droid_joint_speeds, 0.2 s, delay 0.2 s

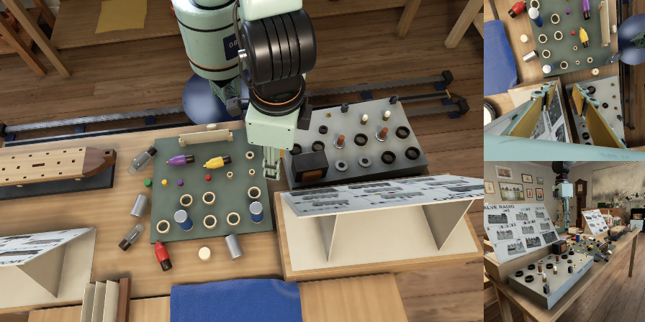R joints 29 34 93 1 53 117, 726 -388 225, -1 2 -100, -55 83 2, 48. Torso joints 11. Base. Camera 963 -644 880, -39 27 -88, 68 73 -8

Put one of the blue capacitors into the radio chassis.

[0.10, 0.21, -0.08, 0.00, -0.14, -0.20, 0.73, 0.000, 0.000, 0.000, 0.00]
